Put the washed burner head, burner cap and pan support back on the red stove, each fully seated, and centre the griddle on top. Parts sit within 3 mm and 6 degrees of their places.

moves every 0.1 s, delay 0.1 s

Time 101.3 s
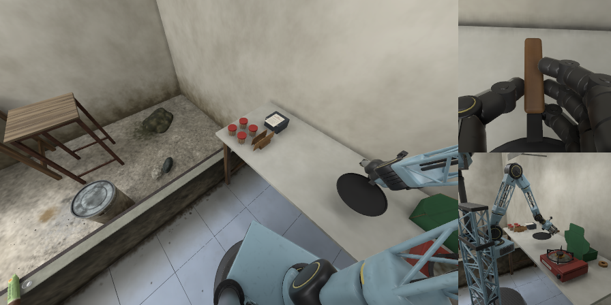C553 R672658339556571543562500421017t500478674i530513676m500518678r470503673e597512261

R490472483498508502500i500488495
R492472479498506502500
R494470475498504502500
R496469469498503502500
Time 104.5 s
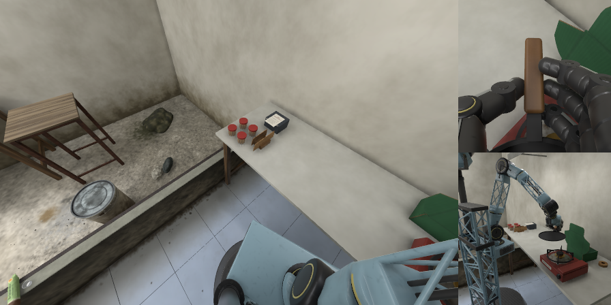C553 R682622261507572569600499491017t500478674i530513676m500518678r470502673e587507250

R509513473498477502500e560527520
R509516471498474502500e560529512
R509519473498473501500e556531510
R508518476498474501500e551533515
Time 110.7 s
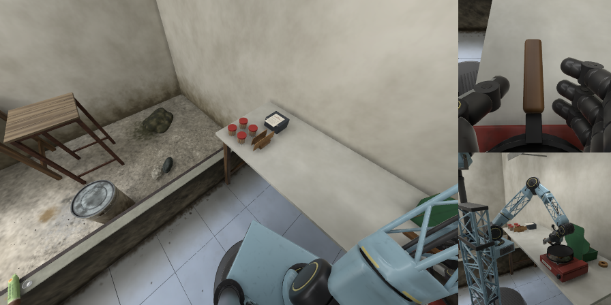C553 R670654262452564560579502561063t500454676i530541678m500541678r470539678e634541281

Rt500488500i500511500m500511500r500512500
Rt500492500m500508500
Rt500497500i500504500
Rt500501500r500502500
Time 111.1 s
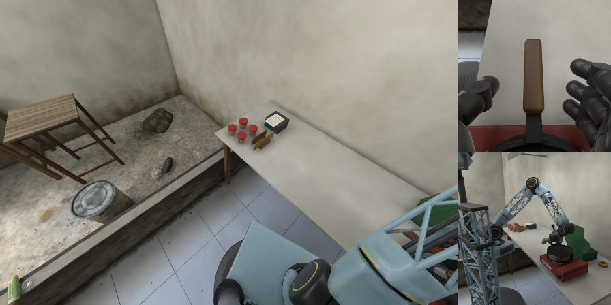C553 R670654262452564560579502561086t500442676i530553678m500552678r470552678e634541281

R499495500
R499486500t500502500e491492500
R500474500e484486498
R500466501e479479491
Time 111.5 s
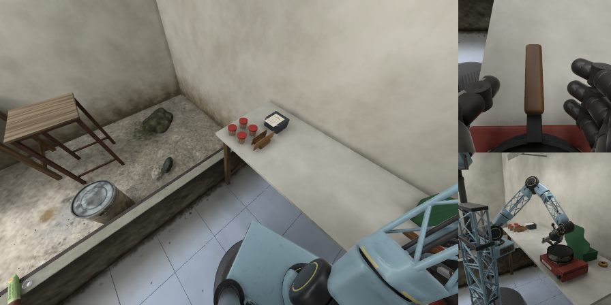C553 R670650262452564560579502561086t500444676i530553678m500553678r470553678e632539280

R500464500e476472480
R500468500e479474478
R501479500
hold
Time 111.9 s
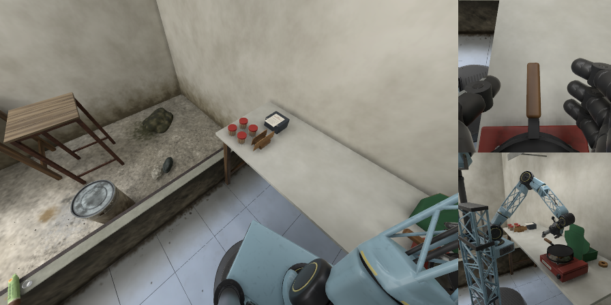C553 R670637262452565560579502561086t500444676i530553678m500553678r470553678e624530275

R500499500
hold
hold
hold
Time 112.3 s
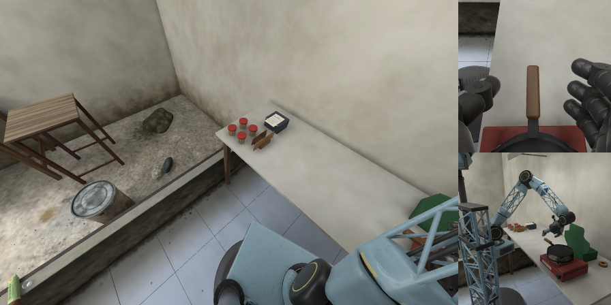C553 R670635262452564560579502561086t500444676i530553678m500553678r470553678e622528273

hold
hold
hold
hold
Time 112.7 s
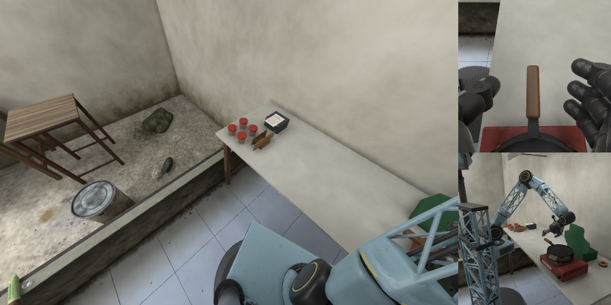C553 R670635262452564560579502561086t500444676i530553678m500553678r470553678e622528273

hold
hold
hold
hold
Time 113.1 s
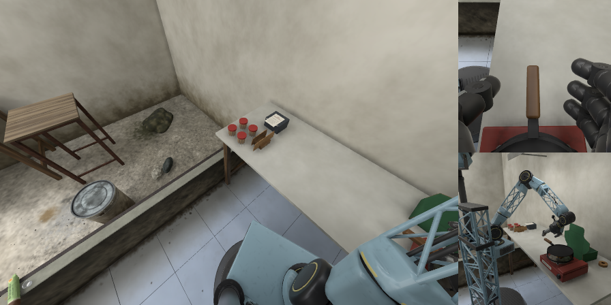C553 R670635262452564560579502561086t500444676i530553678m500553678r470553678e622528273

done
